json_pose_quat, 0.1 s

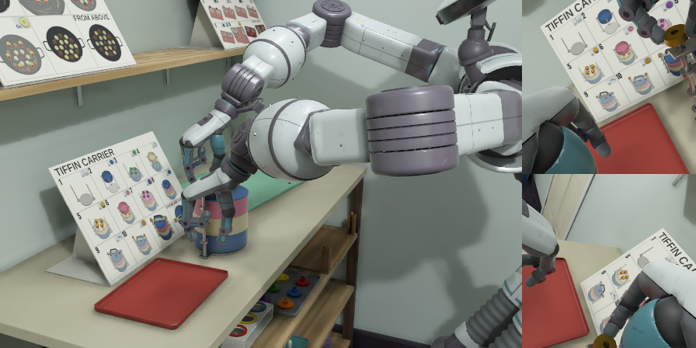R 739 153 210, 0 1 -100, 79 62 0, 11, tips 23 37 153, 24 79 155, 9 56 78. L 673 313 136, 0 1 -100, -100 0 0, 28, tips 21 -25 153, 22 -91 155, 9 -54 93. Base. Camera 280 1416 635, 23 -93 -29, -97 -24 1
{"right": {"position": [0.739, 0.153, 0.210], "rotation": [0.004, -0.436, -0.900, -0.004], "gripper": 0.011, "thumb": [0.023, 0.037, 0.153], "index": [0.024, 0.079, 0.155], "middle": [0.009, 0.056, 0.078]}, "left": {"position": [0.673, 0.313, 0.136], "rotation": [0.004, -0.709, 0.705, 0.002], "gripper": 0.028, "thumb": [0.021, -0.025, 0.153], "index": [0.022, -0.091, 0.155], "middle": [0.009, -0.054, 0.093]}, "base": [0.000, 0.000, 0.000]}

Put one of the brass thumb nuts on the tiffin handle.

{"right": {"position": [0.736, 0.155, 0.211], "gripper": 0.000, "thumb": [0.024, 0.047, 0.151], "index": [0.025, 0.068, 0.152]}, "left": {"position": [0.673, 0.314, 0.136], "thumb": [0.021, -0.024, 0.153], "middle": [0.009, -0.054, 0.092]}}
